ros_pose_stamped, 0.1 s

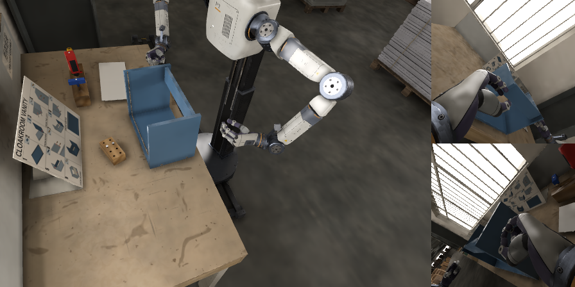R 356 -156 1089, 13 99 0, 99 -13 0, 0, tips 16 42 103, 20 52 105, 6 45 60, -10 44 54, -22 43 49. L 329 348 1109, 15 -99 6, -99 -15 1, 20, tips 15 -30 124, 23 -64 126, 6 -64 126, -10 -40 66, -21 -39 60. Base. Camera 934 843 1888, -49 -43 -76, -78 60 16
right_pose: {position: {x: 0.3564, y: -0.1564, z: 1.0885}, orientation: {x: -0.531, y: -0.465, z: -0.531, w: 0.468}}
right_gripper: {position: 0.0000}
right_thumb: {thumb_x: 0.0163, thumb_y: 0.0417, thumb_z: 0.1032}
right_index: {index_x: 0.0204, index_y: 0.0516, index_z: 0.1054}
right_middle: {middle_x: 0.0064, middle_y: 0.0454, middle_z: 0.0599}
right_ring: {ring_x: -0.0104, ring_y: 0.0436, ring_z: 0.0545}
right_little: {little_x: -0.0223, little_y: 0.0428, little_z: 0.0494}
left_pose: {position: {x: 0.3288, y: 0.3482, z: 1.1091}, orientation: {x: 0.522, y: -0.444, z: 0.551, w: 0.476}}
left_gripper: {position: 0.0196}
left_thumb: {thumb_x: 0.0154, thumb_y: -0.0296, thumb_z: 0.1242}
left_index: {index_x: 0.0235, index_y: -0.0644, index_z: 0.1256}
left_middle: {middle_x: 0.0059, middle_y: -0.0641, middle_z: 0.1255}
left_ring: {ring_x: -0.0096, ring_y: -0.0400, ring_z: 0.0661}
left_little: {little_x: -0.0214, little_y: -0.0395, little_z: 0.0595}
base: {forward: 0.0000, left: 0.0000, turn_left: 0.000}

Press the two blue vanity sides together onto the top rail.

right_pose: {position: {x: 0.3558, y: -0.1580, z: 1.0884}, orientation: {x: -0.531, y: -0.465, z: -0.531, w: 0.469}}
right_thumb: {thumb_x: 0.0168, thumb_y: 0.0378, thumb_z: 0.1042}
right_index: {index_x: 0.0197, index_y: 0.0556, index_z: 0.1074}
right_middle: {middle_x: 0.0064, middle_y: 0.0454, middle_z: 0.0614}
right_ring: {ring_x: -0.0108, ring_y: 0.0438, ring_z: 0.0542}
right_little: {little_x: -0.0218, little_y: 0.0423, little_z: 0.0498}
left_pose: {position: {x: 0.3281, y: 0.3467, z: 1.1101}, orientation: {x: 0.523, y: -0.443, z: 0.551, w: 0.476}}
left_gripper: {position: 0.0197}
left_thumb: {thumb_x: 0.0152, thumb_y: -0.0294, thumb_z: 0.1246}
left_index: {index_x: 0.0237, index_y: -0.0645, index_z: 0.1258}
left_middle: {middle_x: 0.0058, middle_y: -0.0642, middle_z: 0.1256}
left_ring: {ring_x: -0.0096, ring_y: -0.0401, ring_z: 0.0657}
left_little: {little_x: -0.0212, little_y: -0.0396, little_z: 0.0592}
base: {forward: 0.0091, left: 0.0321, turn_left: -0.034}
